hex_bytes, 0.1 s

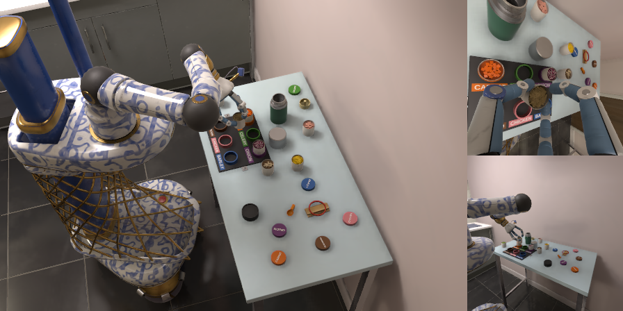R -52 1281 1102, 56 74 -38, -20 -33 -92, 33, tips 0 -28 146, 14 8 142, -25 15 146. Camera 2139, -5 80 59, 100 6 0

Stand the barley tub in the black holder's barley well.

7A38E08657577A28D8E01800800800800800800800800800
